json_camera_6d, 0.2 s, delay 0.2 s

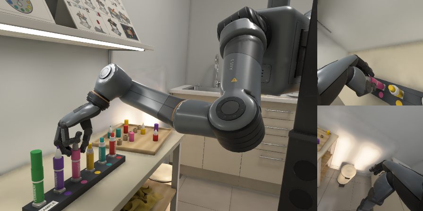R 442 -147 1301, -4 98 19, -70 -16 70, 96, tips 17 -13 122, 29 106 123, 6 107 125, -18 107 121. L -232 120 627, -4 98 18, 90 -4 43, 18, tips 17 -28 123, 25 -61 125, 6 -65 125, -13 -40 67. Base. Camera 358, 4 -98 -18
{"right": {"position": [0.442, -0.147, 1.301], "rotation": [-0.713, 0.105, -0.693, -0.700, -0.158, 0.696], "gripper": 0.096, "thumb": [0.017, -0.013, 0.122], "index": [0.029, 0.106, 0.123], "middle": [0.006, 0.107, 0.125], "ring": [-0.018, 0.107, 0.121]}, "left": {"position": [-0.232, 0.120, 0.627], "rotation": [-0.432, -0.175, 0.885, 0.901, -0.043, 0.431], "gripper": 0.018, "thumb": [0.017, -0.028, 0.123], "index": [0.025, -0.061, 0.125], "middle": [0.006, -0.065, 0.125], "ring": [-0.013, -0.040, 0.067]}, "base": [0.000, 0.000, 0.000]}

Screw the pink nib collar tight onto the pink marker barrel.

{"right": {"position": [0.442, -0.147, 1.301], "rotation": [-0.713, 0.106, -0.693, -0.700, -0.160, 0.696], "gripper": 0.096, "thumb": [0.017, -0.013, 0.122], "index": [0.029, 0.106, 0.124], "middle": [0.006, 0.107, 0.125], "ring": [-0.018, 0.107, 0.121]}, "left": {"position": [-0.231, 0.121, 0.627], "rotation": [0.334, -0.155, 0.930, 0.942, 0.096, -0.322], "gripper": 0.000, "thumb": [0.020, -0.060, 0.111], "index": [0.024, -0.047, 0.118], "middle": [0.006, -0.048, 0.117], "ring": [-0.013, -0.040, 0.062]}, "base": [0.000, 0.000, 0.000]}
